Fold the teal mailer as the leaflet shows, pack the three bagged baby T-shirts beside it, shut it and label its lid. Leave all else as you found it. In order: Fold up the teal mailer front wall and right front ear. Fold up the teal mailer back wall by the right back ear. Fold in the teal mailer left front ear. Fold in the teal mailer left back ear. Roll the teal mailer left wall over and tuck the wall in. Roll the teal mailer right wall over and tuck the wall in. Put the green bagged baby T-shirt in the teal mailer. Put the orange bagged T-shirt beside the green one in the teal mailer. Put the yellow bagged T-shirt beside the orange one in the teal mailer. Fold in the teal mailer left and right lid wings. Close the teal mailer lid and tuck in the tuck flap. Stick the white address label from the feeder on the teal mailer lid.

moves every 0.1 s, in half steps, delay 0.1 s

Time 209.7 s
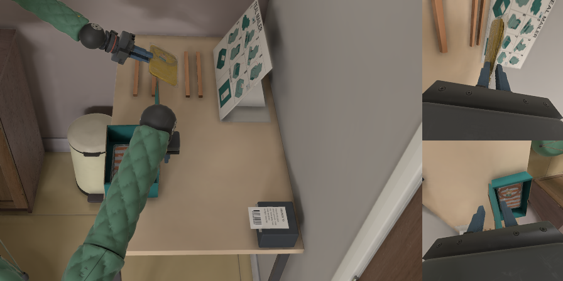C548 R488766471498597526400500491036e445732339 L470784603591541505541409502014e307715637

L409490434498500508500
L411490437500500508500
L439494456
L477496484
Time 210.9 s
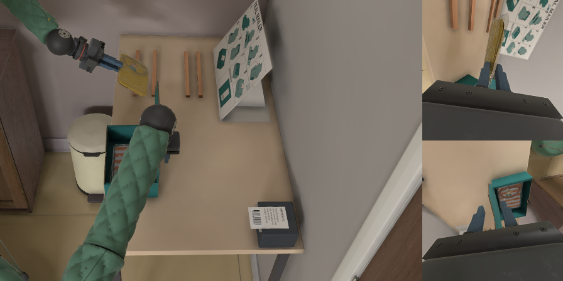C548 R487766471498597526400500491036e445732340 L447782587588547506547412503014e300700640

hold
hold
L465494467
L440492434500500502500
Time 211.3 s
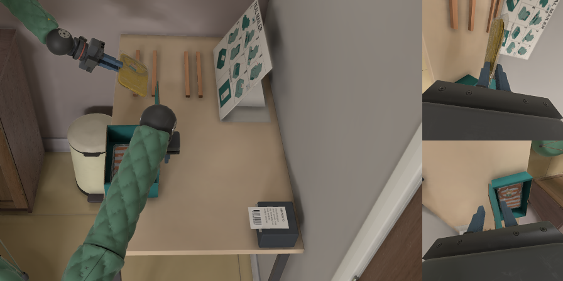C548 R488766471498597526400500491036e445732340 L447782587588547506547412503014e300700640

L456492411501498504500
L489494394501498506500e518592486
L509496387498498508500
L517496389498500508500
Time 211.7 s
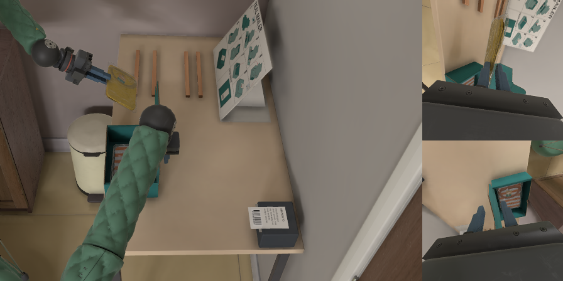C548 R487766471498597526400500491036e445732339 L440781566586550507550414504014e301706639

L515498388500500508500
L515496390501500506500
L513496388499498506500
L513496388498498508500
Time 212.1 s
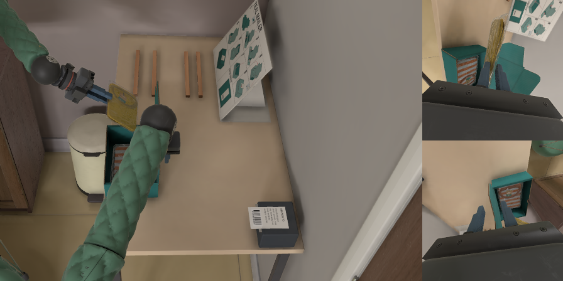C548 R488766471498597526400500491036e445732340 L444782543583555507555417505014e310732631

L516496386500500508500
L518500393500500508500
L524518401500498508500
L534540420501498506500e570578427
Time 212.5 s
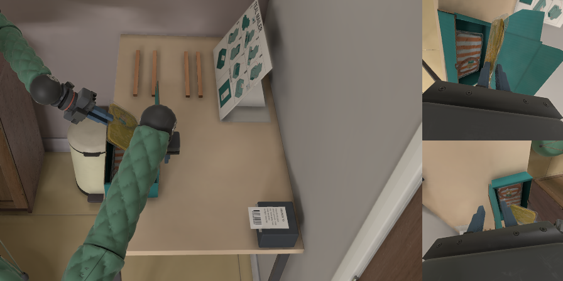C548 R488766471498597526400500491036e445732340 L449783517579561507561421506014e329762612

L543568453499500506500
L541584485499500504500
L516578500501500496500
L490560500500500490510
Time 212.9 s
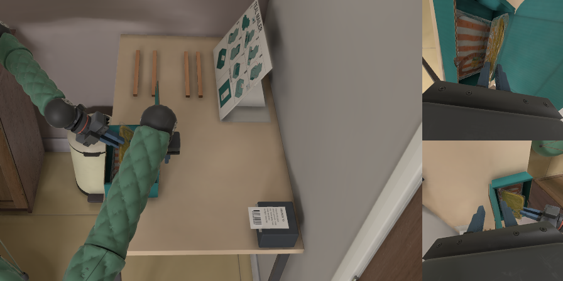C548 R488766471498597526400500491036e445731340 L457799511578562508562422506013e333771603

L482546500500498510507
L491536502497498538513
L504524501493500560500e562512474
L508524500492500574531e579516462
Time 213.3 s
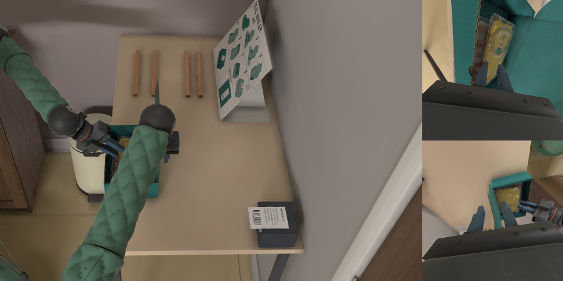C548 R487766471498597526400500491036e445732340 L455808511562578507578437508032e337773600

L509524496492500574500e592508459
L511516499492500564512e592500463
L503470503496500540500e567492479
L494418509496500516500
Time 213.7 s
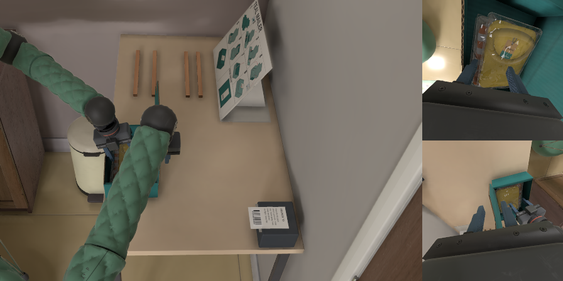C548 R488766471498597526400500491036e445732340 L458810511522598502597478510064e353773594

L492404533484502504500
L496422559472504505468
L503436579464504505500
L506446586462504505500
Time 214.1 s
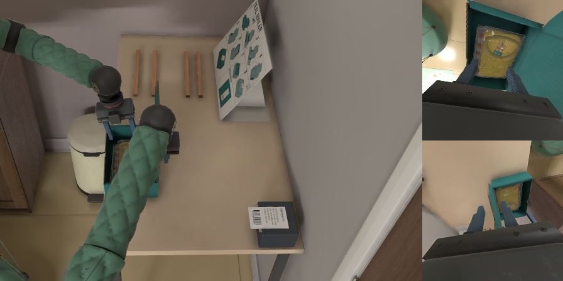C548 R487766471498597526400500491036e445731340 L457793520518598488598483511064e351767602

L507450588462504505500
L506448592461504507500e460472536
L508450586461504507500
L513450588462504505500
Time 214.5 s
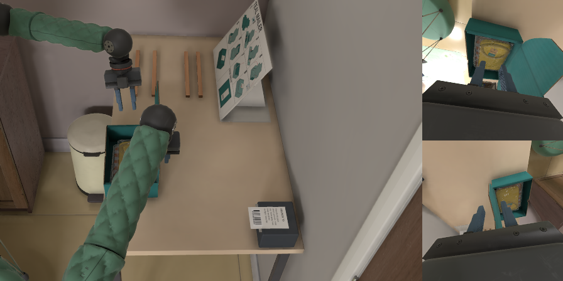C548 R488766471498597526400500491036e445732340 L459782543512589456599492512032e337757614

L531454582460504505500
L553462571461502507500
L577470556470502505500
L587478540483502502500
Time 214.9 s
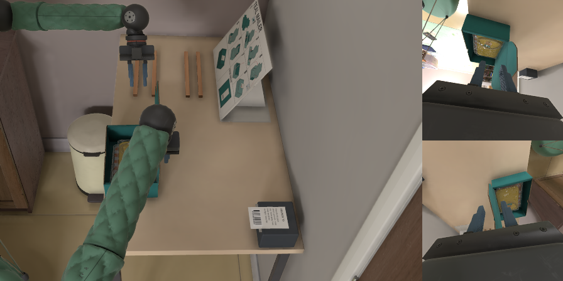C548 R487766471498597526400500491036e445732340 L470774559508574433599499511032e343756613

L557488518
L520492503498500500500
hold
hold
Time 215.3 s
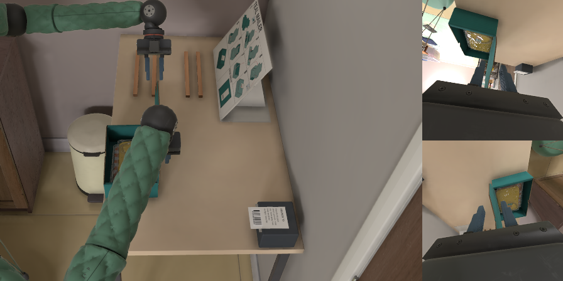C548 R488766471498597526400500491036e445732340 L478772562507571430599500510032e349757611

R499520506500500502494 L500514484501500502500
R501544513499498504500 L506532467501500504500
R502556515499498504500 L511540457501500504500
R501550515500498502470 L508536461501498504468
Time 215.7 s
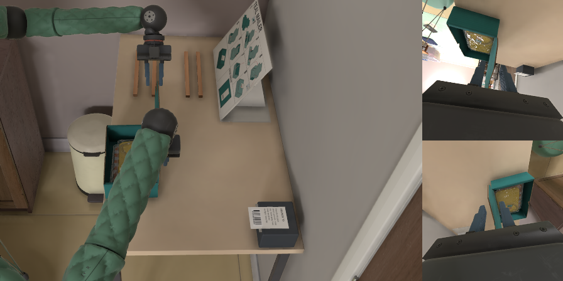C548 R488772473496597525401498490030e445734341 L479777558506572430599502510032e351758609

R498528508500500502500 L502518476
L497504489502500500500
hold
R494498501500504500500 L495496497500496498500
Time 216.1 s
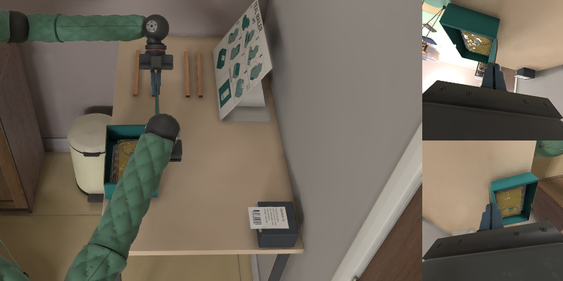C548 R488778475495597525401497490002e444737344 L480781554505572431599503511002e352761606

R485498501501526496500 L485496494501474496500
R473498500501548494500 L473496491501452494500
R465500502502560492500 L464496487501440494500
R464500503502562492500 L465498485501438494500
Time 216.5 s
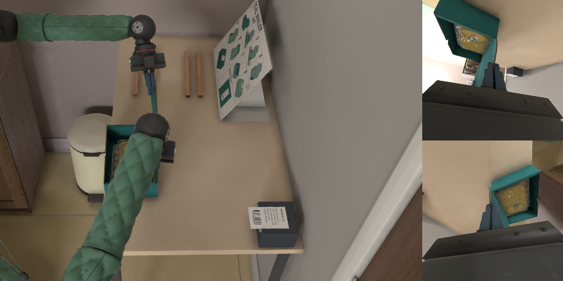C548 R485778475504597525401500514002e443739342 L476781553524572435594500534002e342762609

R469500507504562493500 L469500482499438494500e421524495
R473502510504562493500 L474504481499438494500e431532481
R475502510504560493500 L477504478498440493500e442542469
R474502512506560493500 L478504474498442493500e452558451
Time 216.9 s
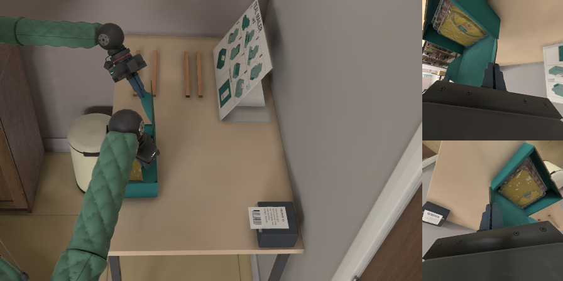C548 R478778476521595521418505557002e439745343 L470781550555569453568495573002e322766609

R476502515508562494500 L478504472496440493500e462576427
R477504517508562494500 L480504470496440493500e471592402
R480504516508560494500 L485504469494442492500e484600381
R481504518508560492500 L487504468492442492500e491602360
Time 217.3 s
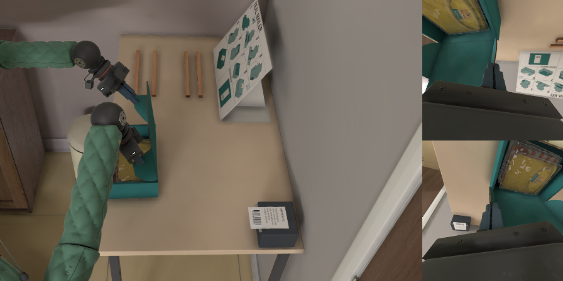C548 R473779480534593513453505588002e436754350 L466782545575564482527495596002e310782594

R485504519510560494500 L491504471492442492500e503594346
R485504519510556492500 L490504473492446490500
R475512508510534478500 L482512479495468478500
R465522500507512465500e480520489 L472522489501490463500
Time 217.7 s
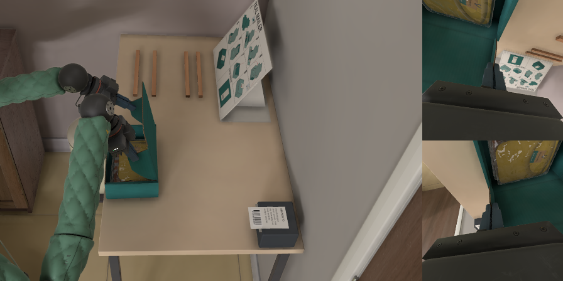C548 R469781484548588503494500600002e431764361 L463785539583554513484501599002e304805556

R460528494506502458500e480516474 L465528493504500458500
R460532494504500458500e477518476 L466530496504500458500
R466536496505498456500e477518478 L472534497505502456500
R471538493503498455500e478516480 L476536496507502456500
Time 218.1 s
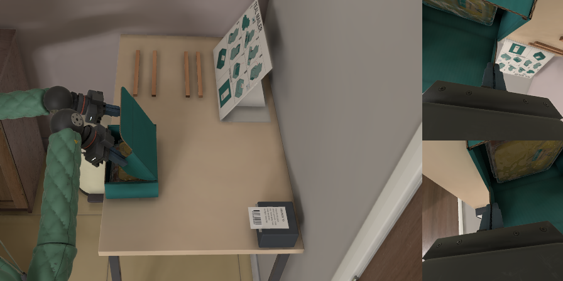C548 R462788483573568506494498600002e427768356 L456791539596524513486503599002e281806542

R473540491501494455500e482512479 L478538499510506459500
R478536490498492458518 L482534500513508464500
R485522494498494475500 L487522501508504477500
R492506498500498492500 L494506499501500494500
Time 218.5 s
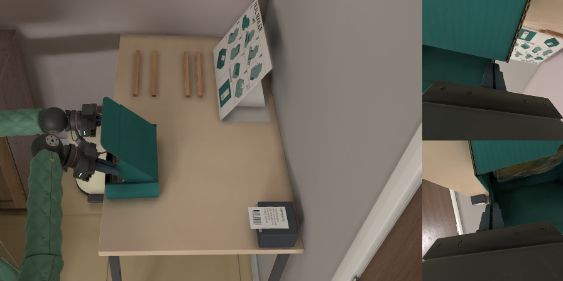C548 R457795482588547509489501599014e424770353 L453798539600498509491499600002e273807529

R499498498
R495494497
R464478489496496501500
R433462477490488506500e504488476
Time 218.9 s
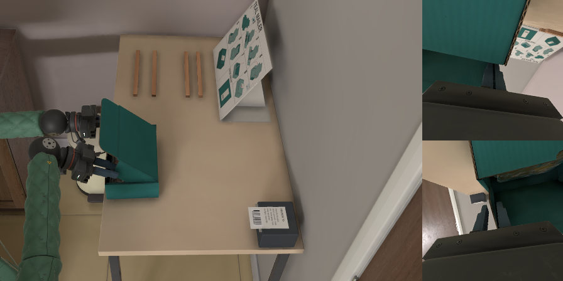C548 R454794481588546510487503599020e423770352 L453799539600497509491499600002e272807527

R438460460482472514500e518458445
R456466446472458522500e527430416
R471466441467452527500e533410409 L499498498500500500500
R479456450464450528500e540398421
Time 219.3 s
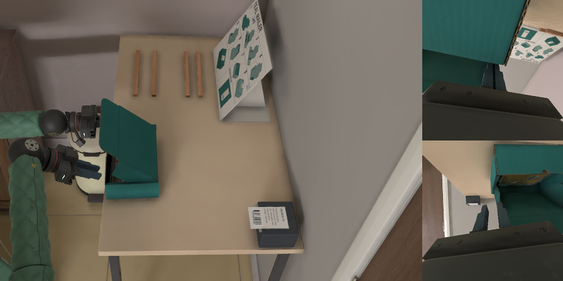C548 R444786471576561522460516590020e428758337 L453799539600497509491499600002e272807527

R491442477464448528500e552392455
R500436508464450528532e563396495
R505432530464450528500e570398526
R506434541464450528500
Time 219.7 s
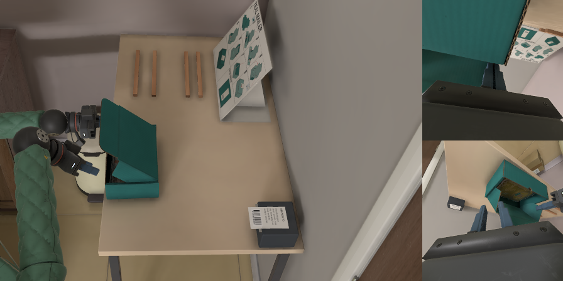C548 R443774471551581528426526562048e440735334 L453798539600497509490499600002e272807527

R509442548464450528500
R514450551464450528500
R519466558466450529500
R523486563467452527500
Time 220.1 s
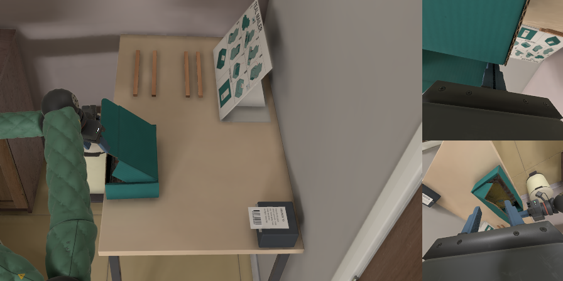C548 R446764481527594520406521528052e451721344 L453799539600497509491499600002e272807527

R525504564465452526500
R527514566467454525500
R531520574480472516500
R534524578
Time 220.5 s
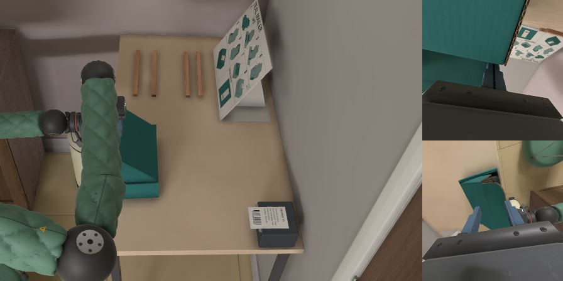C548 R453767498503600500401504491052e460712372 L453799539600497509491499600002e272807527

R523516549500498500500
R507504514
hold
hold
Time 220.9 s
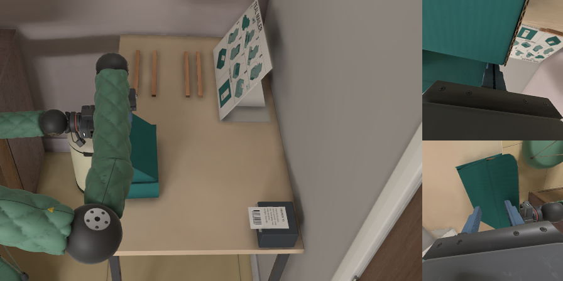C548 R457769504503600500401503489052e460713379 L453799539600497509491499600002e272807526

hold
hold
hold
R496496499 L500500502
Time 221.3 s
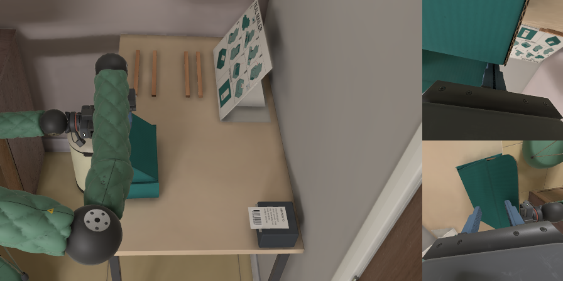C548 R457769504503600500401503490052e460713379 L453799539600497509491499600002e272807527

R496496499
hold
hold
R490510498501500496500
R481522495502500490500
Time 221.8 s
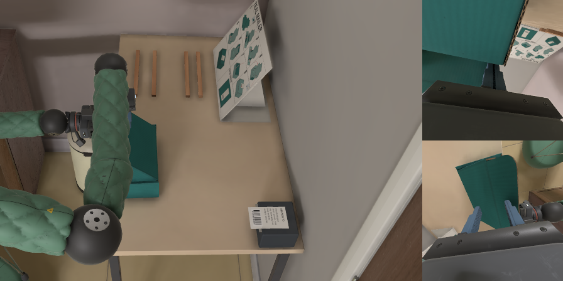C548 R456769505503600500401503490052e460713379 L453799539600497509491499600002e272807527

R475528494502498482500e498506500
R477530494502500476500e500502502
R483536496502500476500
R491540496503500478500
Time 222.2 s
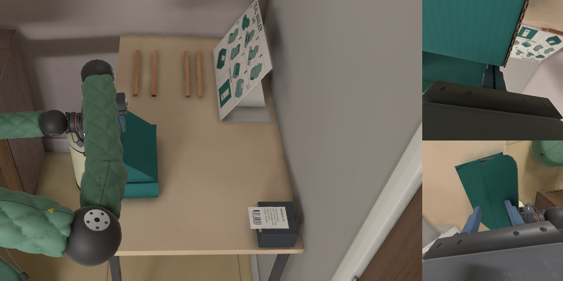C548 R452775504516599502402516490052e460714379 L453799539600495509491498600002e272807526

R502540499503500478500 L500496498
R511536499501500480500
R515528499500498484500
R516522500501498486500
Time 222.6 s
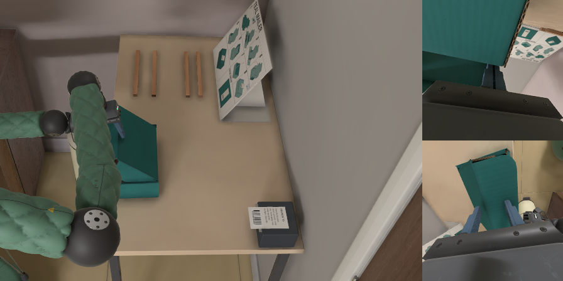C548 R452783504531595503405531490052e459717380 L453799539600496509491499600002e272807526

R503504497501500496500
R489486495498500508500
R484476496499500514500
R486474497499500514500 L499498498500500502514
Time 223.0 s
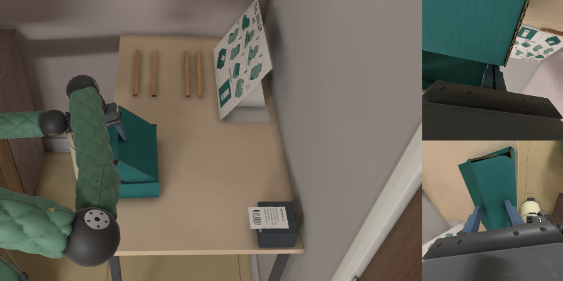C548 R452783504532595503406532490052e459717380 L453799539600496509491499600002e272807526

R490480498500500510500
hold
hold
L492496500
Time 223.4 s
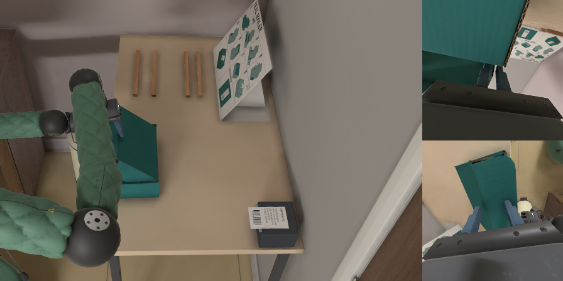C548 R451781504526597503404526490052e459717379 L453799539600497509491499600016e272807527

L454496501
L420494509500500502500
L427486529497502512500
L452478552492504523500e463456627
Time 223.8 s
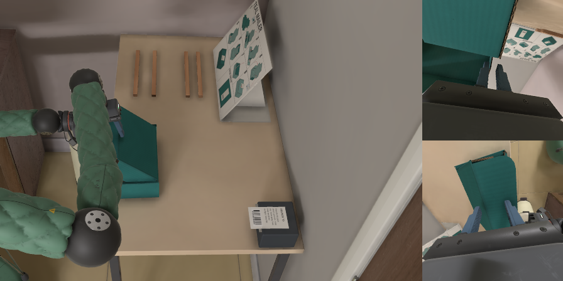C548 R451780504526597503404526489052e459717379 L442799541600499509491499600016e260801532

L477478558490506533500e493450661
L492484548487508538500e517446665
L509484539485510544500e543448659
L524482535486512550500e576456644
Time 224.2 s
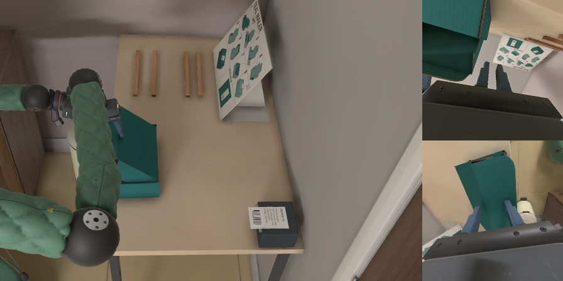C548 R451781504526597503404526489052e459717379 L438795553597525503495507600016e261790566

R495502495 L537484524486512550500e604460631
R491510494 L547488510483512551500e626456626
R487514495 L551492500483510551540
R489514495 L554492499485510552540e646472577
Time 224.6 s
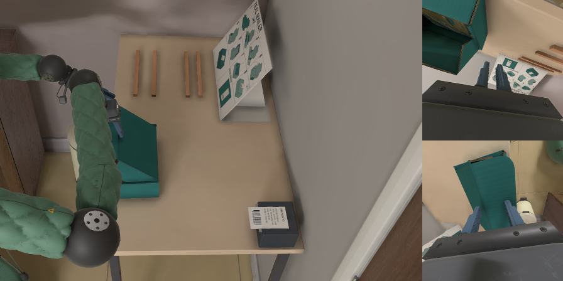C548 R450782504526597503404526490052e459718379 L446793557583554491499516599016e278783586

R489514495 L552494498484510550540e642480551
R489514495 L550494496484510548540e642478541
R490512498 L548494497484510548540e641478531
L548494495484512548534e641482512
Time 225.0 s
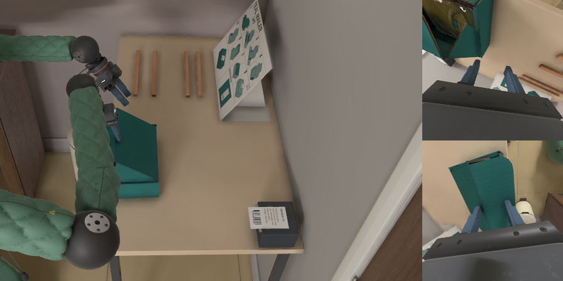C548 R448786504526597503404526490052e458720379 L459793557553581477498529596058e314776601

L551492494484512548500
L550494488484510548500
L551496478487510546500
L552496457489508536500
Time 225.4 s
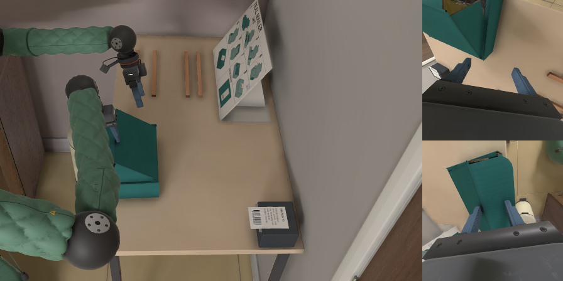C548 R448786504526597503404526490052e458720379 L469792556524590464494538592090e336773600

L553498437492506523500
L551502420498502510500
L550506407
L544512404
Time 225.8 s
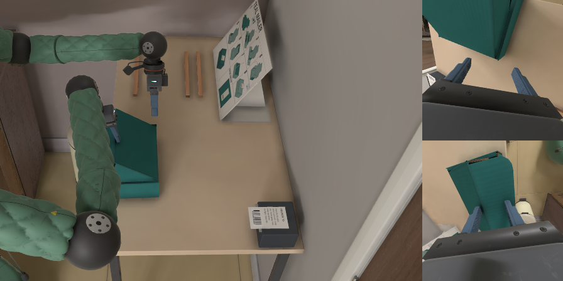C548 R448786504526597503404526490052e458720379 L481793544504591458490542590090e358774591

L539522411500500500500
L527548424
L513574439
L491582454
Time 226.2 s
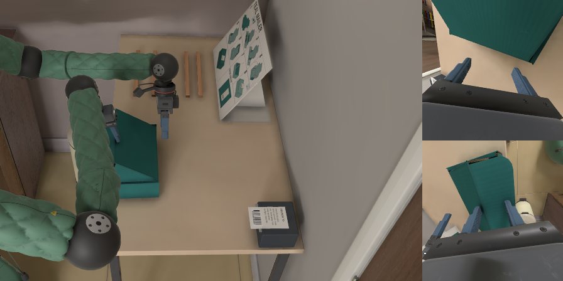C548 R448786504526597503404526490052e458720379 L490801524503591458490542590090e368779577

R499500498 L473578467
R504506499499500494500 L477546484
R511514499501500488500 L491512494
R515518499501500488500e501500504 L499498498
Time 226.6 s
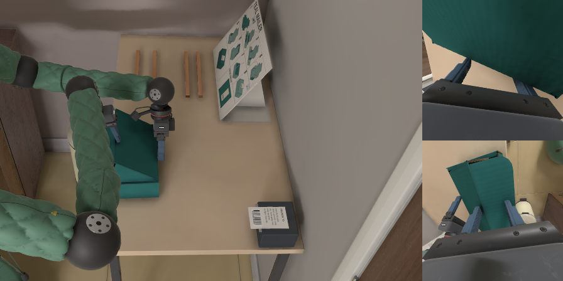C548 R448787504527596503404527490052e458720380 L486815518504591458490542590090e364783575

R519520498502500490500
R523520499
R523518499
R524518502
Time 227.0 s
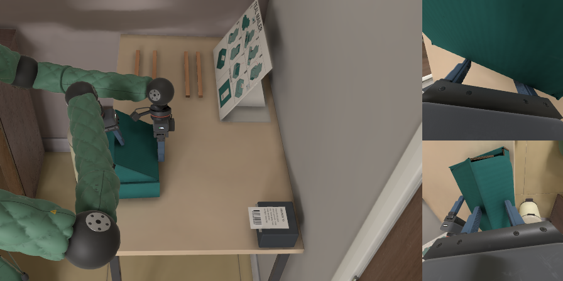C548 R452791504533594504406533490052e458721380 L487815518504591458490542590090e364783575

R522516501
R515510499
hold
hold
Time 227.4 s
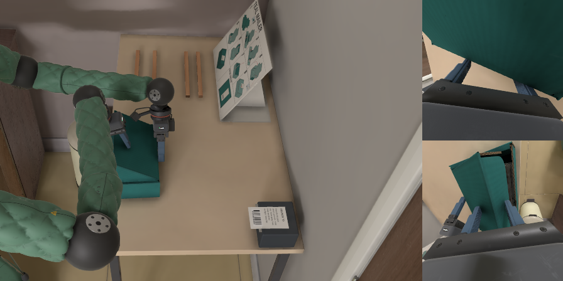C548 R456794504533594504406533490052e457722380 L487815518504591458490542590090e364783575

hold
R497514497500500490500
R495528497502498482500
R493534496503498478500
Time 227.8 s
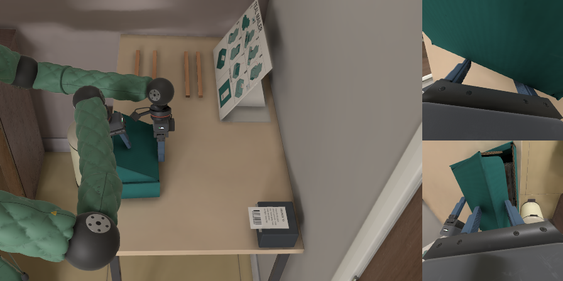C548 R456795504535594504407535490052e457722380 L487815518504591458490542590090e364783575

R491528496504500476500
R493518496502500484500
R495506497499500496524
R484502496497500512500
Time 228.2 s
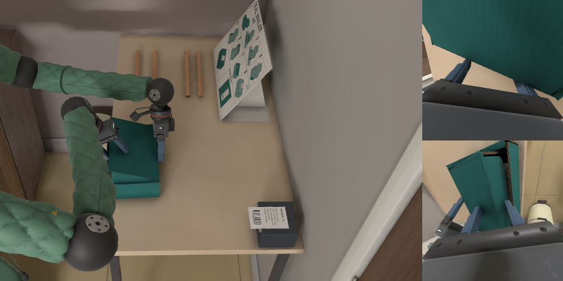C548 R454801504548588506413548490053e456726382 L487815518504591458490542590090e364783575

R470506495497500522500e499506498
R475514494498500518500
R485520494
R489528495
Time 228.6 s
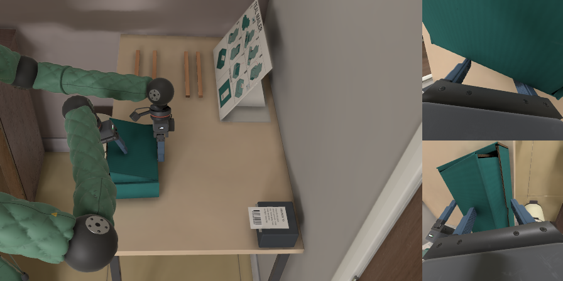C548 R450803504538592504408538489077e456727381 L486815518504591458490542590090e364784575

R491530496
R495526497
R497522497
R497518497
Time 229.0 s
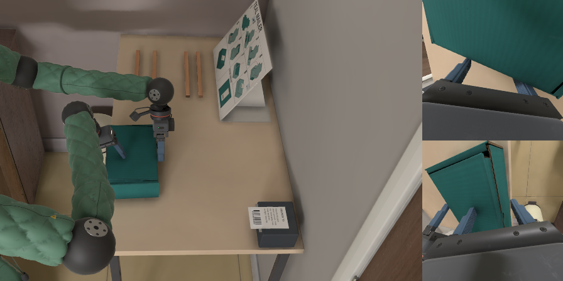C548 R449809504538592504408538489076e455730381 L486815518504591458490542590090e364784575

R499514498
hold
R497494497 L500492498500500500460
R494458492e508478494 L510468502500500500460
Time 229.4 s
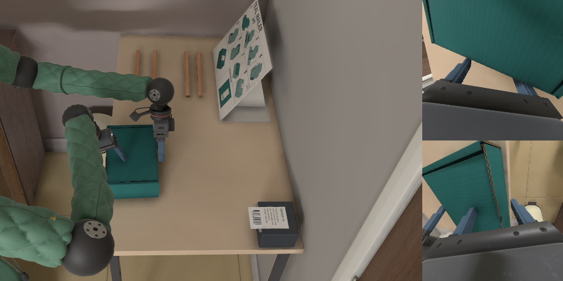C548 R449811504538592504408538489077e454732381 L486815518504591458490542590090e364784575

R494416484e516456483 L518442509500500500460
R505400464500500498500e517446463 L515426514500500500460
R518410445501500496460e514450444 L502426519502500500480
R535422432500502490460e510450433 L487430528508500500500
